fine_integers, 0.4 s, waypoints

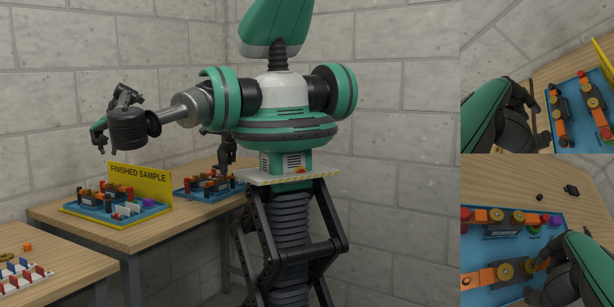R 341 71 91, -9 4 -99, 98 -17 -10, 23, tips 15 21 124, 15 74 126, 6 43 74, -10 40 66, -21 39 60. L 311 502 225, 0 0 -100, -71 -71 0, 17, tips 15 -24 124, 15 -69 125, 7 -44 74, -10 -40 66, -22 -39 59. Base. Camera -1193 641 502, 91 -36 -20, -37 -93 -3
34108,7136,9111,-23377,-19641,757,2253,1492,2090,12405,1519,7358,12577,623,4328,7403,-975,3988,6567,-2137,3904,5972,31062,50227,22472,28990,-12001,-15,1726,1543,-2401,12443,1501,-6898,12523,651,-4356,7411,-977,-4035,6624,-2154,-3923,5916,0,0,0

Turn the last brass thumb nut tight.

33662,7098,9111,-24903,-17618,817,2010,1506,2080,12407,1420,6829,12469,596,4348,7368,-977,3991,6577,-2118,3904,5975,31003,50211,22526,28937,-12127,-30,1736,1544,-2412,12444,1455,-6919,12583,568,-4364,7395,-979,-4040,6640,-2134,-3923,5919,16,-14,-5
